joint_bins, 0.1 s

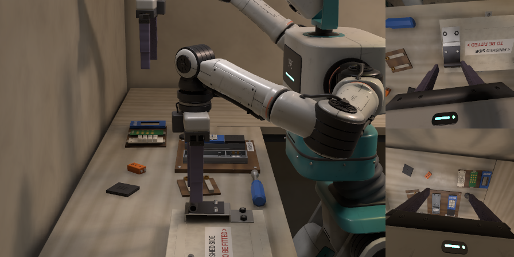R joints 131 23 -110 69 -54 102 -130, 499 -160 268, 0 0 -100, -13 -99 0, 128. L joints 88 68 -72 112 -85 106 -135, 405 335 92, 0 0 -100, -1 100 0, 72. Torso joints 303. Base. Camera 471 1493 560, -5 -96 -28, -100 5 0

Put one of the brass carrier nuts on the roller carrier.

128 128 128 128 128 128 128 255 129 122 129 132 130 129 171 125 128 128 128 128
